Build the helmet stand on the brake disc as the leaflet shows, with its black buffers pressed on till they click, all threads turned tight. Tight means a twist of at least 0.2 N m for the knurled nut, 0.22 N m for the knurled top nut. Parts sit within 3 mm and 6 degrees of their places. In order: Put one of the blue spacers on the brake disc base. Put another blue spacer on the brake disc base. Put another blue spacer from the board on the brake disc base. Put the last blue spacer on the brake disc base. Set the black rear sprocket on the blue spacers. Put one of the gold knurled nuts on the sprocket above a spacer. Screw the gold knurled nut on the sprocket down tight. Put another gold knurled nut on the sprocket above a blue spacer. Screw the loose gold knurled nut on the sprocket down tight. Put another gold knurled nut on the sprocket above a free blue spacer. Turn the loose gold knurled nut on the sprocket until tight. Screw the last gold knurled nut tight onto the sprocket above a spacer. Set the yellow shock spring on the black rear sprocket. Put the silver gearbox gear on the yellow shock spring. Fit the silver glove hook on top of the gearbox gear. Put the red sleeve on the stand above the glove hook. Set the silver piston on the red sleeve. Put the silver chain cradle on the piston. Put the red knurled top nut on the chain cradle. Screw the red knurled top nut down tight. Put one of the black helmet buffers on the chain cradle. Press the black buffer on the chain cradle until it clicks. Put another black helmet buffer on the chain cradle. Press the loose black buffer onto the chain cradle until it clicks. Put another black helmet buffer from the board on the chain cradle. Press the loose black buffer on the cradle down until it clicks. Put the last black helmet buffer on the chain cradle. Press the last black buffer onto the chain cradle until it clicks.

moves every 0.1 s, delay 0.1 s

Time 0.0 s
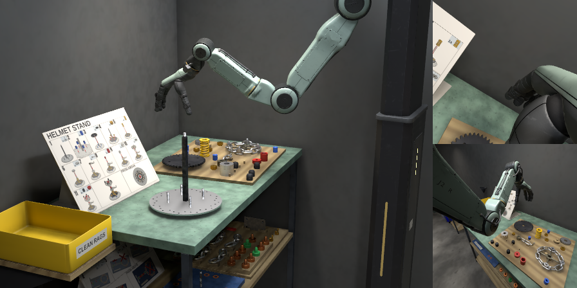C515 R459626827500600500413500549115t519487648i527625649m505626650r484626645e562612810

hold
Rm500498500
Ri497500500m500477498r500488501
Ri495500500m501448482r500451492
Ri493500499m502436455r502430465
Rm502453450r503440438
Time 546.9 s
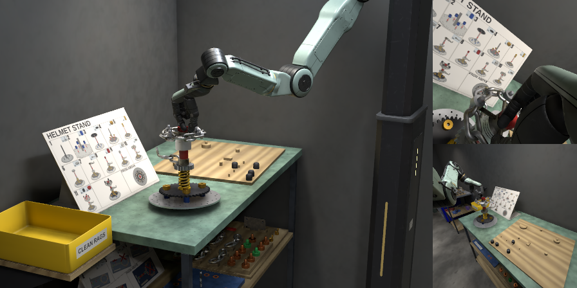C515 R476621737503599512431493573004t520536646i522566647m508552590r487548580e563588762

R497507502503500500500
R497506502503501500500
R497506502503501501500t504479503
R497505503
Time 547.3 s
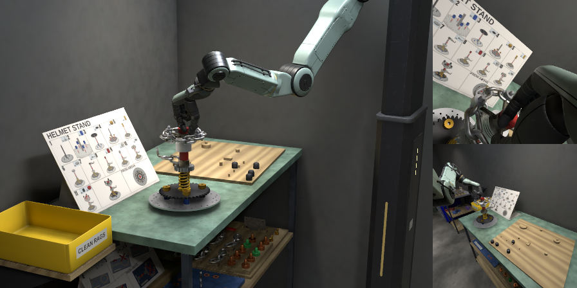C515 R476622735503599516431490572004t520536646i522566647m508552590r487548580e563587760

R497504505502501500500
R496504506502501500500t504478503
hold
hold
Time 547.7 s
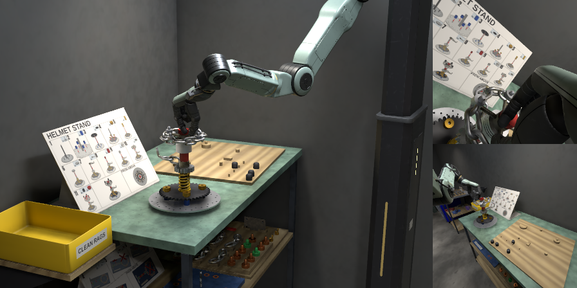C515 R477622733503598518431489571004t520536646i522567647m508552590r487548580e564586759

Rt504477503
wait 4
Rt504476502
hold
Rt504476503
hold
R496503509
Rt505477503
hold
Rt505478503
hold
hold
hold
Rt505479503i492555500
Rt502488504i495527505
Rt500496504i498511504
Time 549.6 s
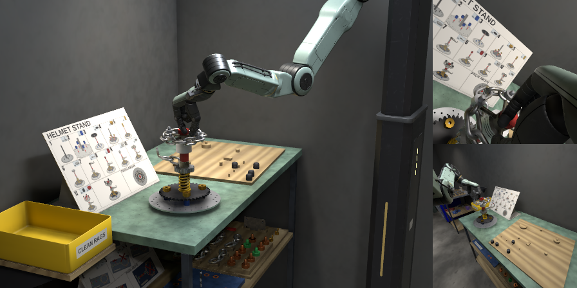C515 R477622733503598518431489571005t520535645i522567647m508552590r487548580e564586759

Rt500501503i499507503
Rt500501502i499508503
Rt500505500
Rt500506499i499507503m500500499r500500499
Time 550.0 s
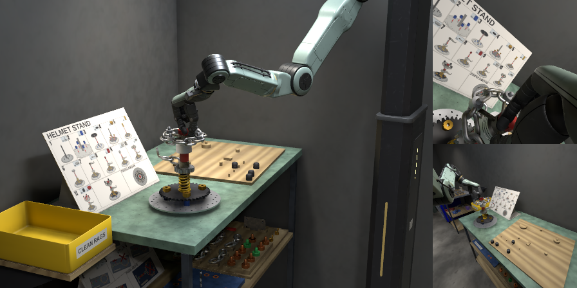C515 R476622734502598518431488572002t520536649i523560646m508552590r487548580e563586759

R499502505t500512497i499502501m500500496r500500496
R499500503t499501500i497514504m499500500r499500500
R500496500i497517505m500500501r500500501
R500492498i497520505
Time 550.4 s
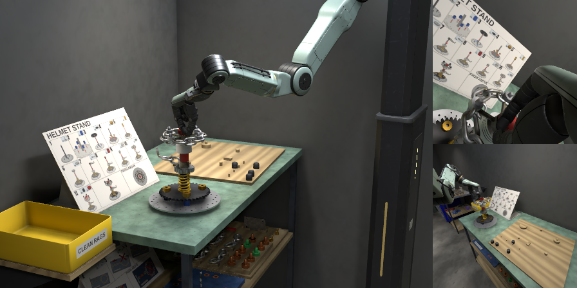C515 R476622734502598519431488572000t519542648i523560646m508552588r486548578e563586759

R499488498t500498501i496521505
R499485499i497519504
R500484500i498510502
R500490500i501495499
